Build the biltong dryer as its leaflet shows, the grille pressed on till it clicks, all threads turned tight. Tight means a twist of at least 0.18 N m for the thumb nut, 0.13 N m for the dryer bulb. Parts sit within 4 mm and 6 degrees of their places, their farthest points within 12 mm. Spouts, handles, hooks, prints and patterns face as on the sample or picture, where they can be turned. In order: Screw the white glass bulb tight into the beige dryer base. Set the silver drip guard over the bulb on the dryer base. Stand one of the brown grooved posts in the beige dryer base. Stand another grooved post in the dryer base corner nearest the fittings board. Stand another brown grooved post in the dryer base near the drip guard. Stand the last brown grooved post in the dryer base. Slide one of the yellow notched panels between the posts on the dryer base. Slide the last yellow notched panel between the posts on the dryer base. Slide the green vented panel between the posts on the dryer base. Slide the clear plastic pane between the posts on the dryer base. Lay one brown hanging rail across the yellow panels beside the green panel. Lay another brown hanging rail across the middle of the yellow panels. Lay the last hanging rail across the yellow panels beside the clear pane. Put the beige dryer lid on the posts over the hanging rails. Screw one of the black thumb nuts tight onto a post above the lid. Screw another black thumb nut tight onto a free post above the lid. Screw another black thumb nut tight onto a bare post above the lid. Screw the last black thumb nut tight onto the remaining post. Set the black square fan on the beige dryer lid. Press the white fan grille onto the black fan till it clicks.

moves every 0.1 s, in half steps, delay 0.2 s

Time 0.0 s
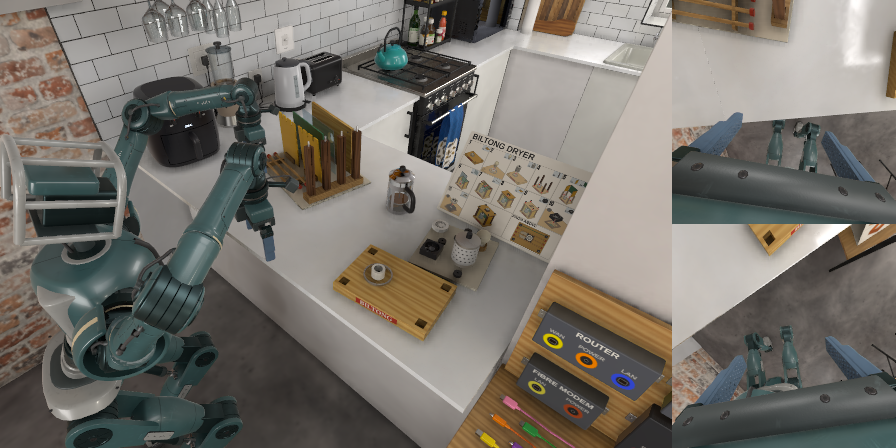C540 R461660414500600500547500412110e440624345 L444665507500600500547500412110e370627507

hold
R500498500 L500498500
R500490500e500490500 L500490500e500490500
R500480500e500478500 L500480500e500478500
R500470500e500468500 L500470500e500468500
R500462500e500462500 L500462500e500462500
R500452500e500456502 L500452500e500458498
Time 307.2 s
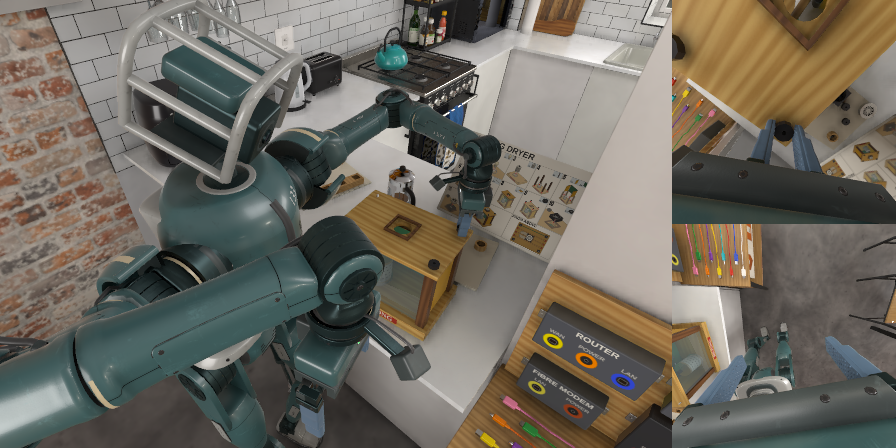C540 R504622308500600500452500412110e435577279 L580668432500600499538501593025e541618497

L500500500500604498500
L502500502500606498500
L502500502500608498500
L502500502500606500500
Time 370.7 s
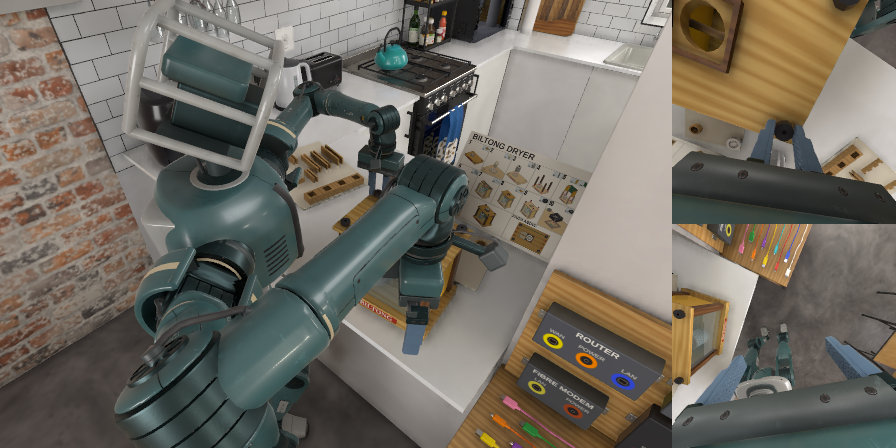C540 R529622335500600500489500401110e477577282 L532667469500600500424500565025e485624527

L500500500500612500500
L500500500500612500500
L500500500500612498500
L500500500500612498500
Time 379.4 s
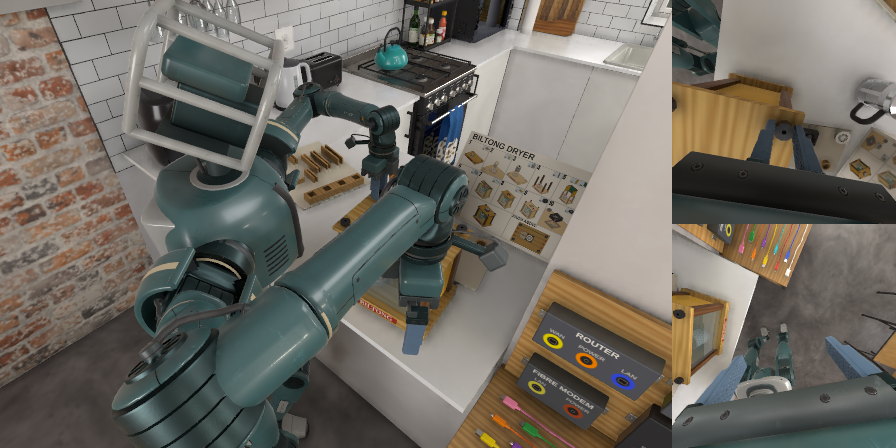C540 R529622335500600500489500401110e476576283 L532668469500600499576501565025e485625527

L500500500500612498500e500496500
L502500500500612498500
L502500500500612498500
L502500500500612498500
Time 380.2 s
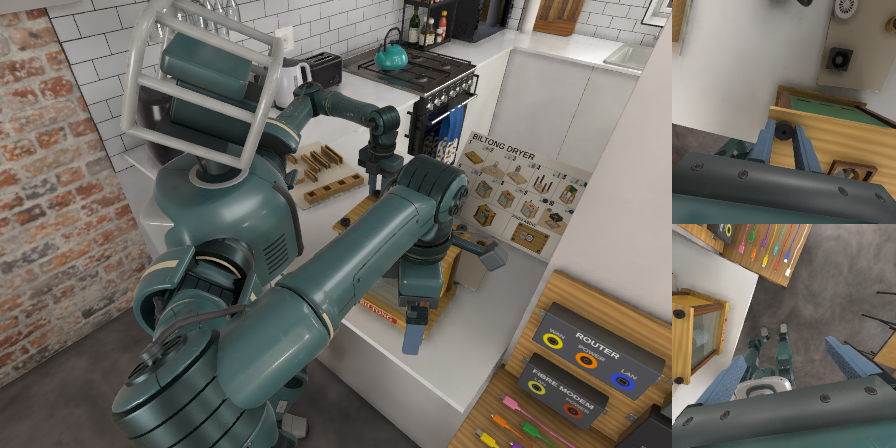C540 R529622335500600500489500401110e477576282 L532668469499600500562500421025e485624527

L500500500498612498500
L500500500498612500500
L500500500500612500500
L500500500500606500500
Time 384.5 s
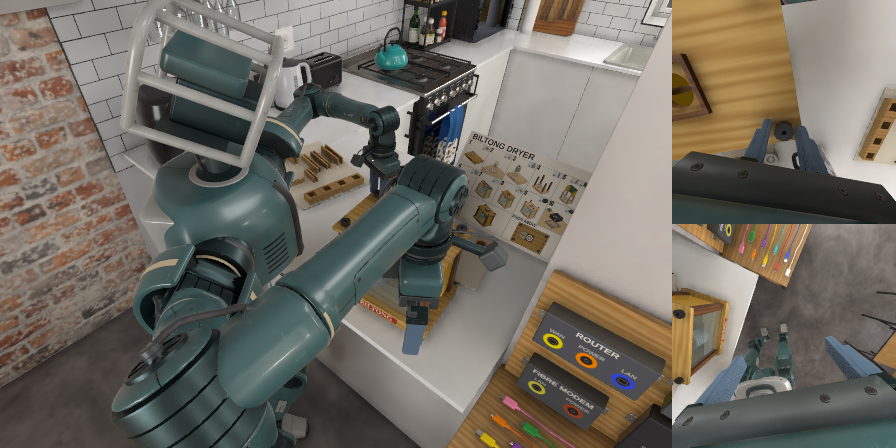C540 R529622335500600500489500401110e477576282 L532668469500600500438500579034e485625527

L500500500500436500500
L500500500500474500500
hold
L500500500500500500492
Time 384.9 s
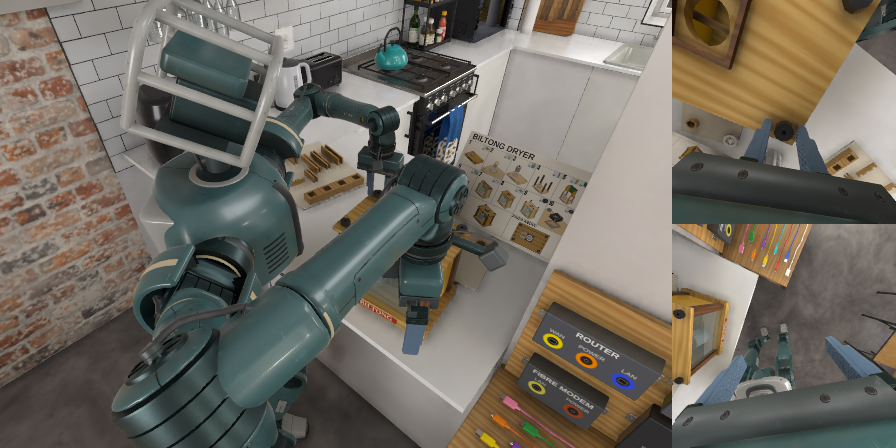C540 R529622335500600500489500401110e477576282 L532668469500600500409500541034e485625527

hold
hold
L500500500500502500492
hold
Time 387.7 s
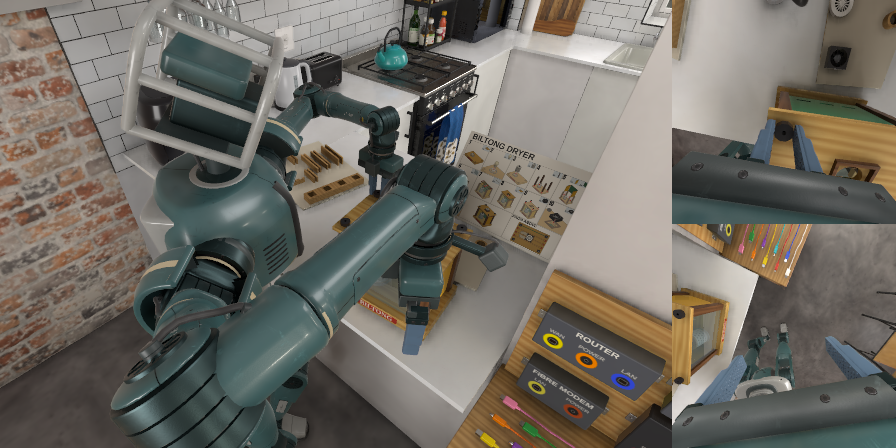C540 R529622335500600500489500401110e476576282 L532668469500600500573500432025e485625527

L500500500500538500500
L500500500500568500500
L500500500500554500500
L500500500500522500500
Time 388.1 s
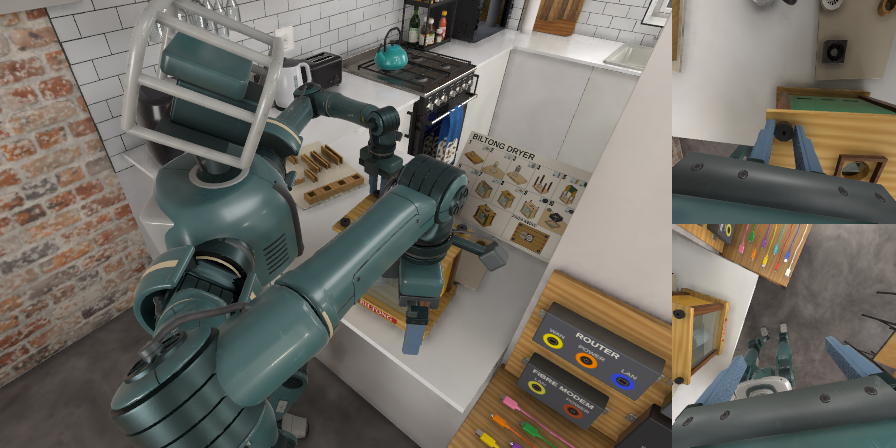C540 R529622335500600500489500401110e476576282 L532668469500600500555500417026e485625527

hold
hold
L500500500500502500514
hold
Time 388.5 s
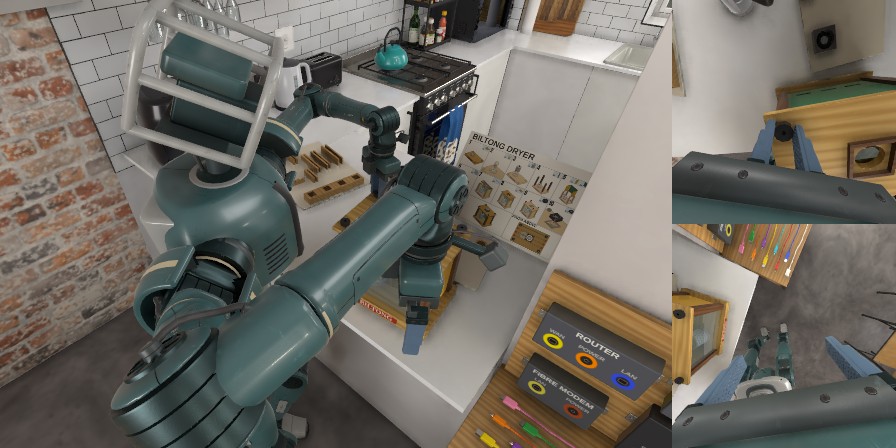C540 R529622335500600500489500401110e476576282 L532668469500600500548500412025e485625527

hold
hold
hold
hold
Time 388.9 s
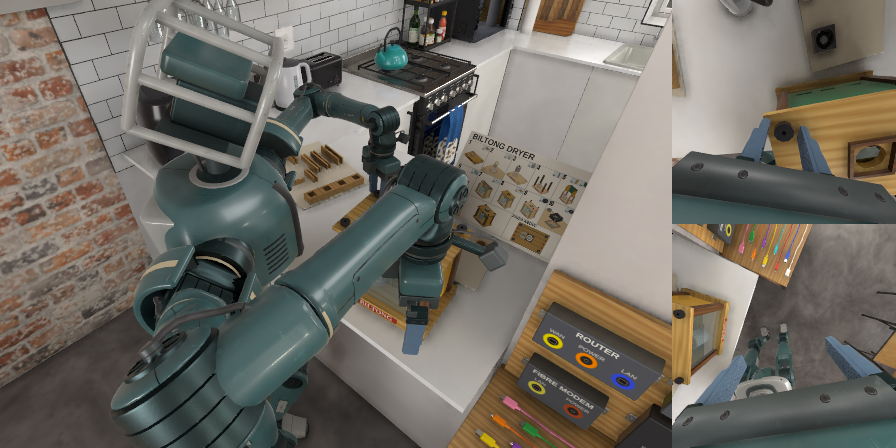C540 R529622335500600500489500401110e476576282 L532668469500600500547500412039e485625527

L507480507500490500535
L515462519500478500500
L530474538500456500500
L541502552500438500500
L549530554500428500500
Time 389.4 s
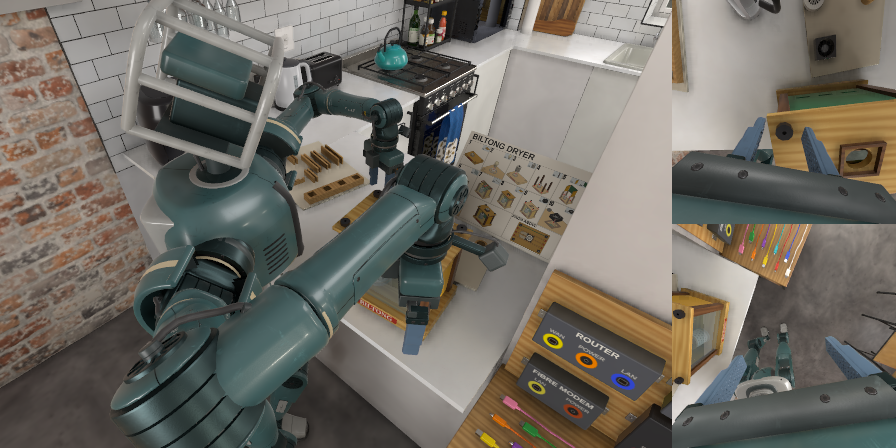C540 R529622335500600500489500401110e476576282 L535663473500600500561500420060e485624527

L551548546500426500500
L550562536500426500500
L554572526500426498500
L554578518500428498500
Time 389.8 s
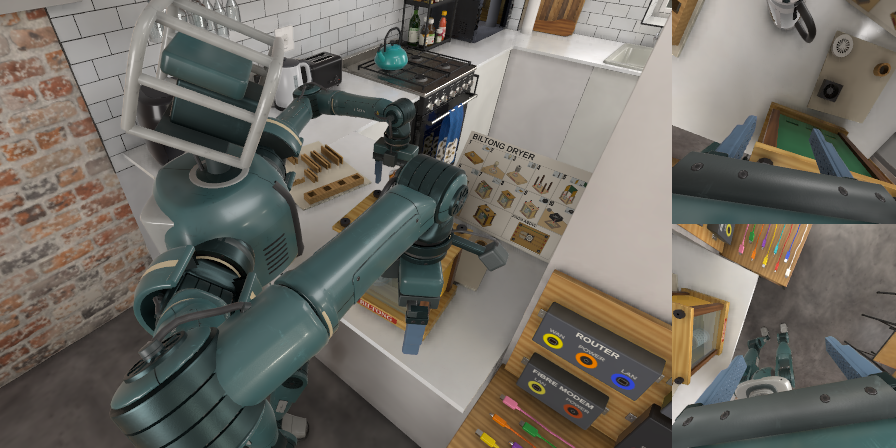C540 R529622335500600500489500401110e476576282 L546672483500600499593500463074e485626527

L553578510500428500500
L555578500500426500500e542520483
L557578490500426500500
L558576482502426498500
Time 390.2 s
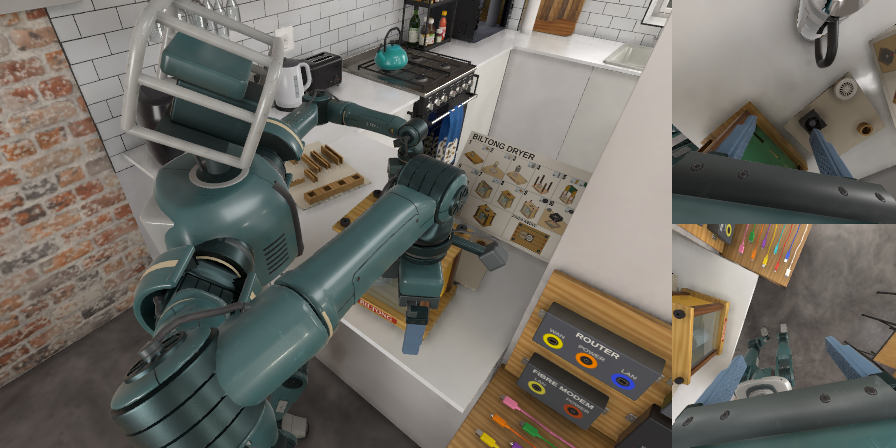C540 R529622335500600500489500401110e476576282 L557688485499600499599501515074e493630524

L558578474502426498500
L557576464500426498500
L556574457500430500500
L551564456500438500500
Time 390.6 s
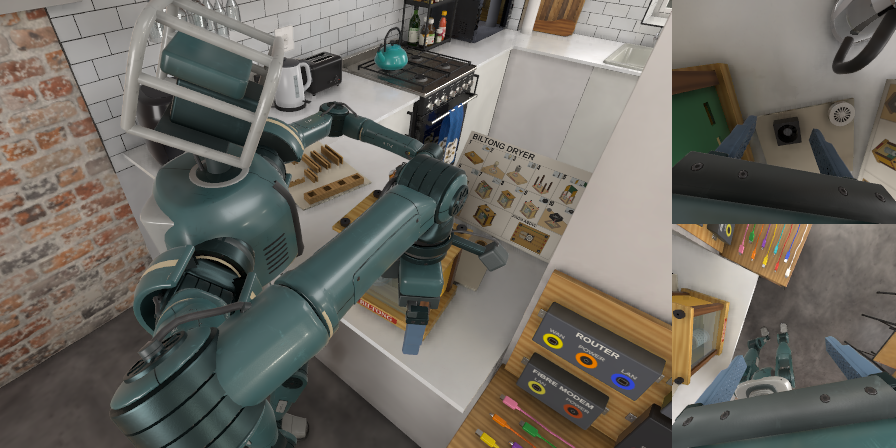C540 R529622335500600500489500401110e476576282 L568703481500600500581500558074e501636519

L542552461500448498500
L523530476500470498500
hold
hold
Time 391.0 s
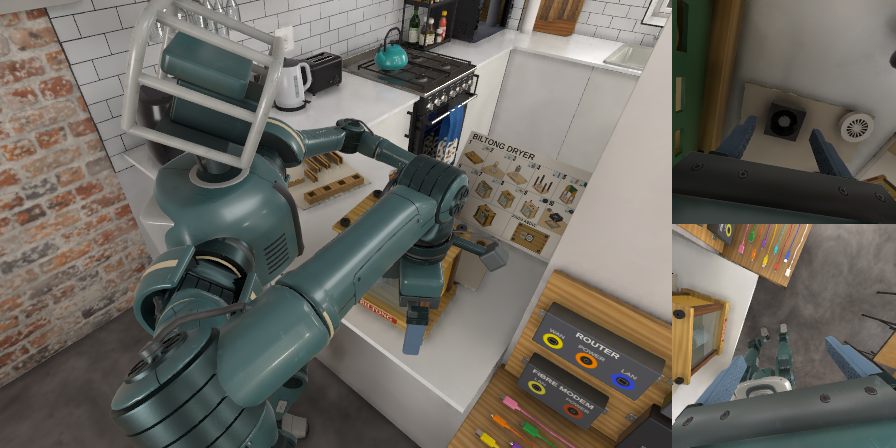C540 R529622335500600500489500401110e476576282 L577716472499600500549500587074e513645508

hold
L502514502498510500500
L503528505498518500500
L501540504500516500500
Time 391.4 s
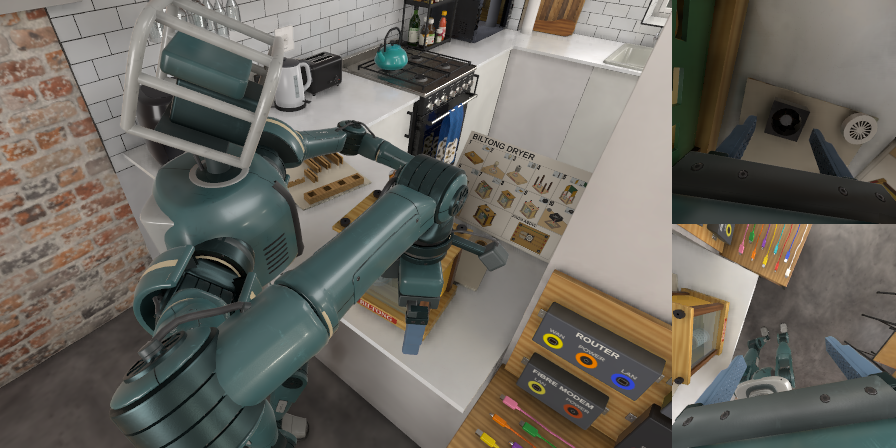C540 R529622335500600500489500401110e476576282 L578717473500600500551500586074e513645508

L500540502
L500528500
hold
hold
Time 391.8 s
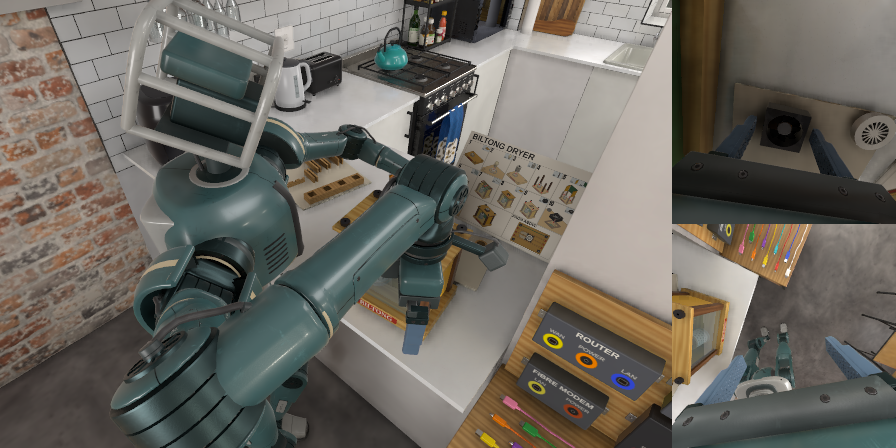C540 R529622335500600500489500401110e476576282 L578724473500600500557501582074e514648506

L500500500500500500494
hold
L500500500500500500494
hold
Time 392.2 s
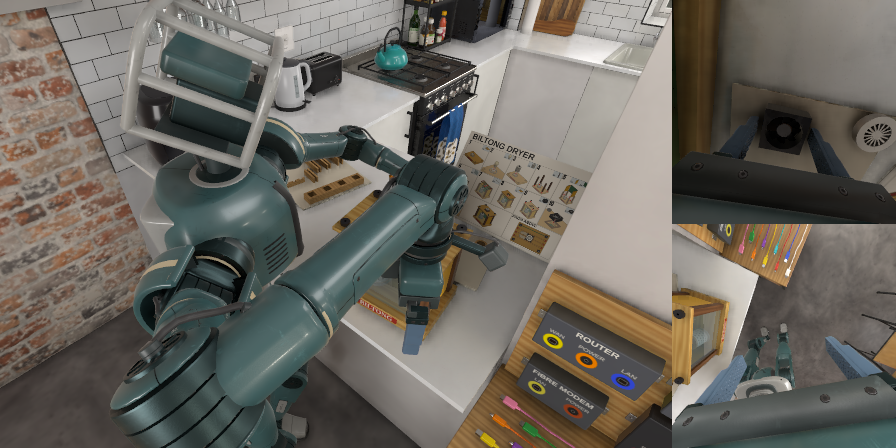C540 R529622335500600500489500401110e476576282 L578724473500600500557500582068e514648506

L500500500500500500494
hold
L500500500500500500494
hold
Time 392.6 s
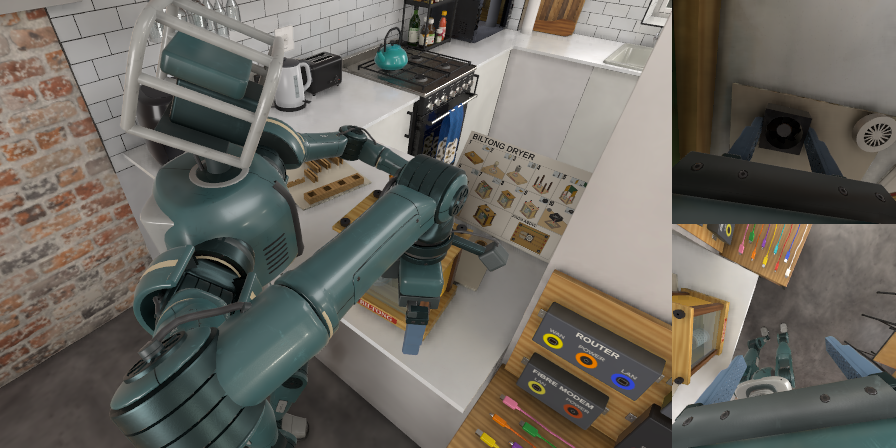C540 R529622335500600500489500401110e476576282 L578724473500600500557500582057e514648506

hold
hold
L497456495500500500494
L493412493
L490388488
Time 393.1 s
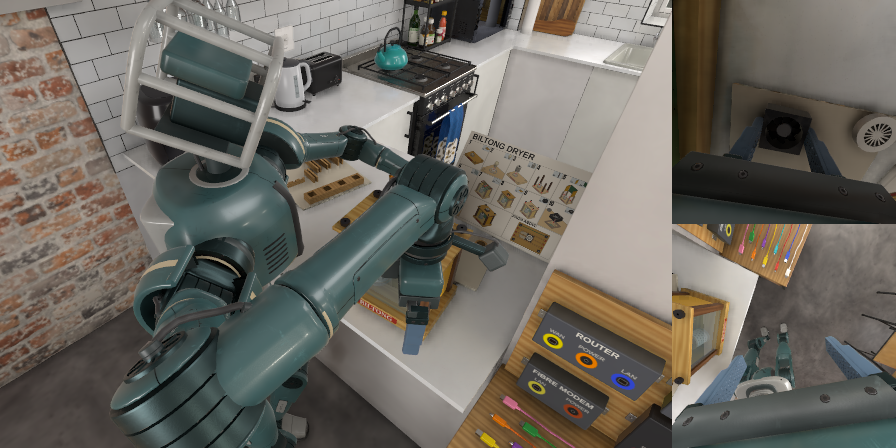C540 R529622335500600500489500401110e476576282 L578722473500600500557501582055e513647507

L484388485e494456519
L484386485500502500500e497454516
L486386485
L485386483
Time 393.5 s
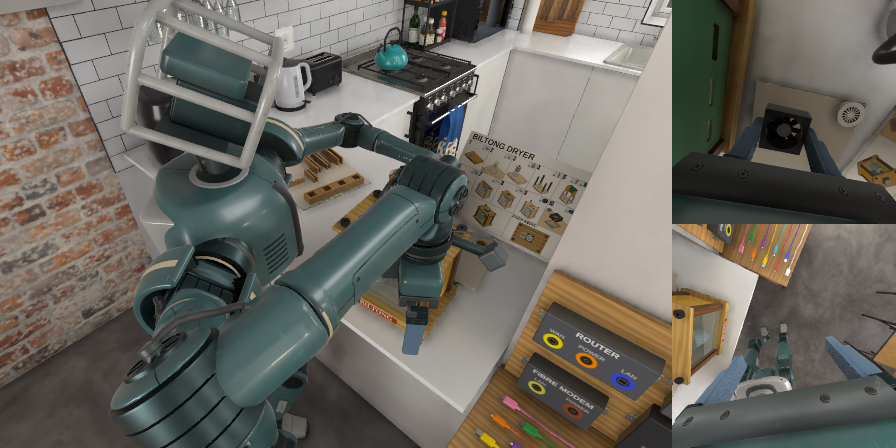C540 R529622335500600500489500401110e476576282 L575701471500600500557500582055e512640510

L485388483
L485388483
L483392481
L466416461500502502500
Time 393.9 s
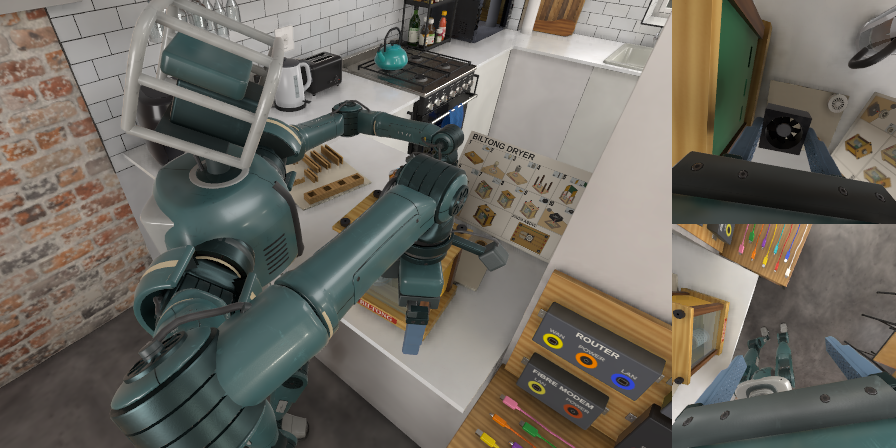C540 R529622335500600500489500401110e476576282 L572674467501600500558500582055e512631512

L448442440
L432468425500504500500
L427482418500504500500e514482488
L424488415500506502500e519476487
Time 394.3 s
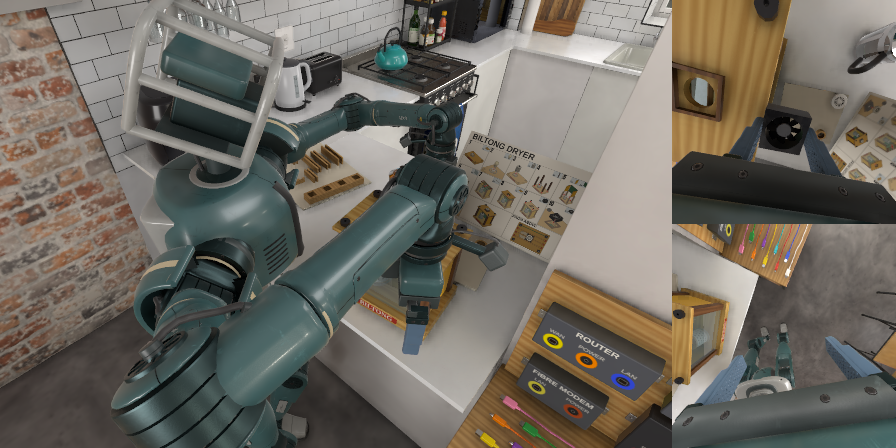C540 R529622335500600500489500401110e476576282 L562660456501600500559500581055e515627510

L425490417500508502500e525482476
L437502430e525494476
L453512445500500500500
L475510469
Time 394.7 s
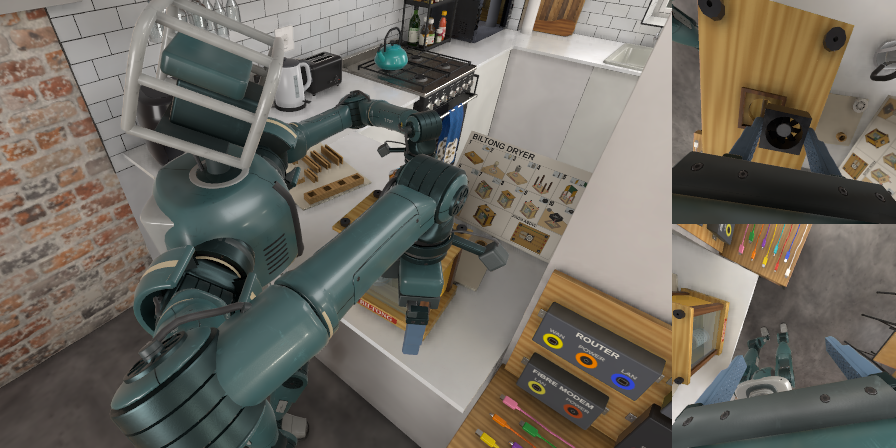C540 R529622335500600500489500401110e476576282 L547659439500600500562500578055e519623506

L492504490498498502500
hold
hold
L502504498501500492500
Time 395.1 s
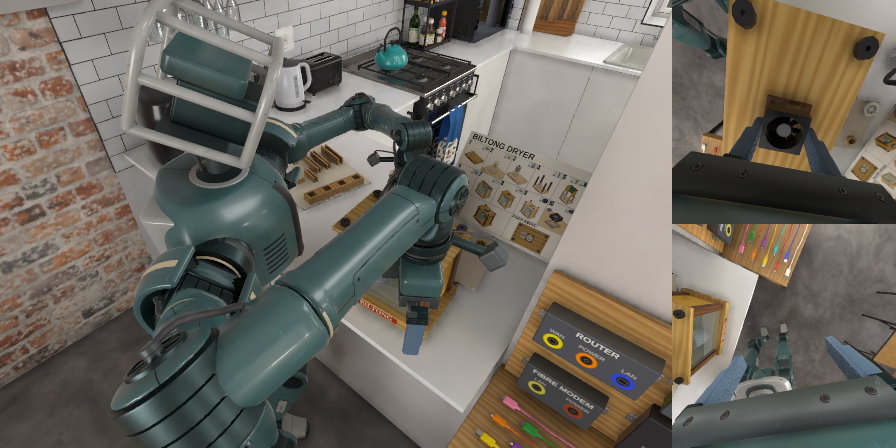C540 R529622335500600500489500401110e476576282 L544660435500600499561501579055e520624505

L504508499502500486500
L504510501503500484500
L506508501503500484500
L504506501
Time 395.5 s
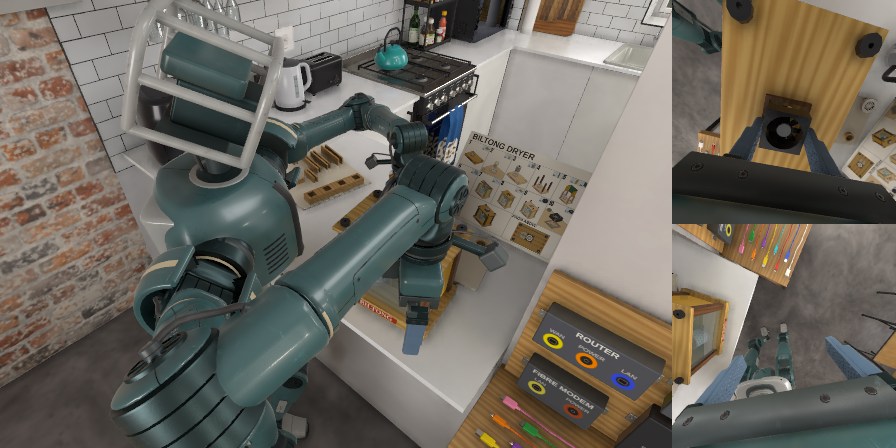C540 R529622335500600500489500401110e476576282 L545661435507600501561495579055e520624505

L502506500
L500506500
L500506500
L496504499
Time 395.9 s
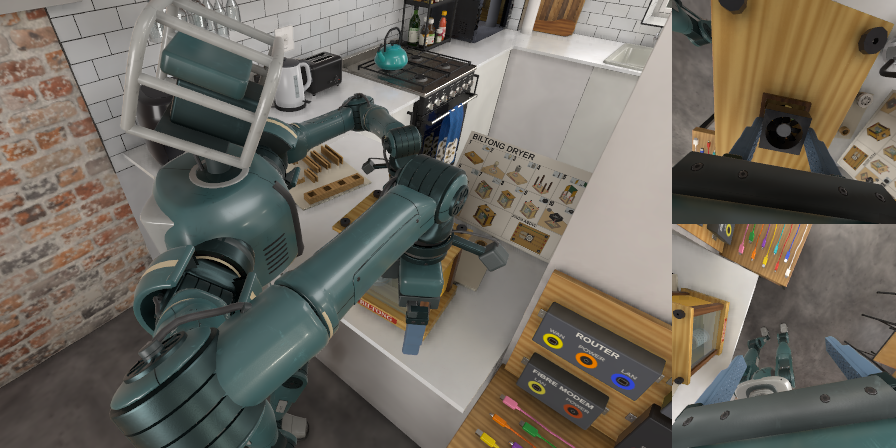C540 R529622335500600500489500401110e476576282 L545663435512599501561492579055e520625506

L492502501
L490500500
L492500499
L496502499499500506500
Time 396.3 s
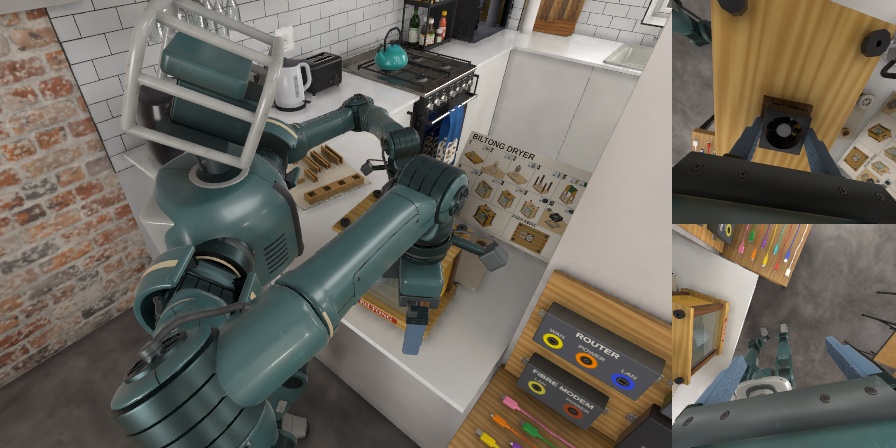C540 R529622335500600500489500401110e476576282 L544663435512599501561492579055e519625506

L496504499498500514500
L498506500497500518500
L498506500499500518500
L500506500
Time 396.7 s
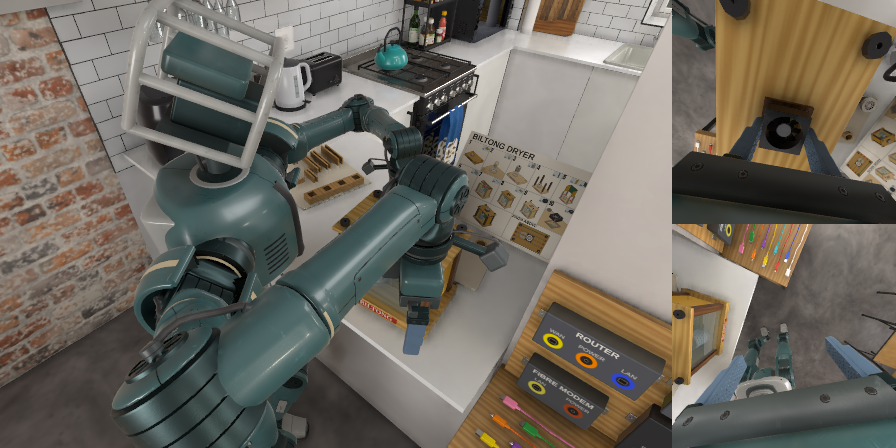C540 R529622335500600500489500401110e476576282 L544664435505600500561497579055e520625506

L502504500
hold
hold
hold
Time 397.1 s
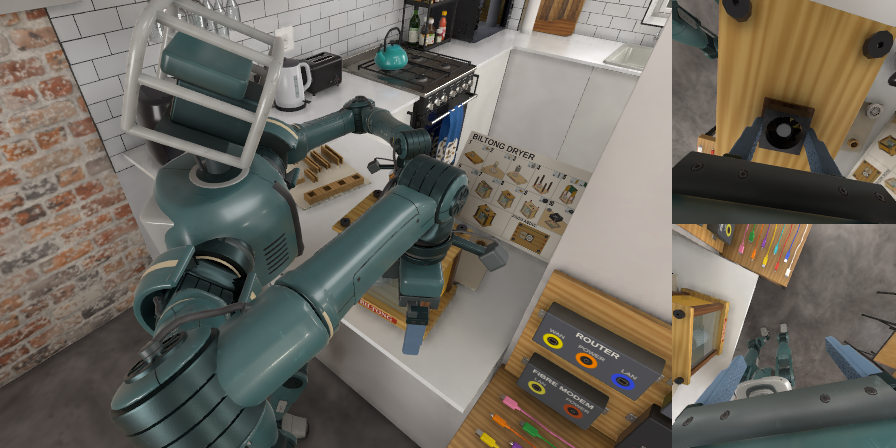C540 R529622335500600500489500401110e476576282 L544665435500600500561500579055e520626505

L500504498
L500506500
L500504500
hold
hold
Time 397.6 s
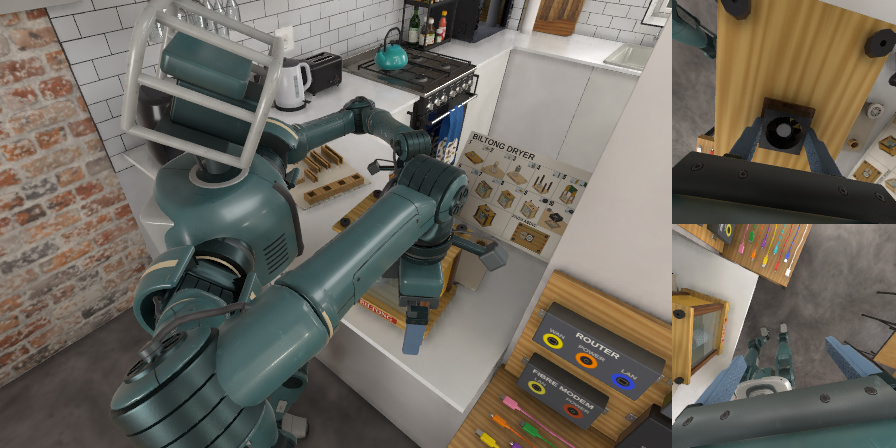C540 R529622335500600500489500401110e476576282 L544666435500600500561500579055e520626505

L500500500500500500519
hold
hold
hold
hold
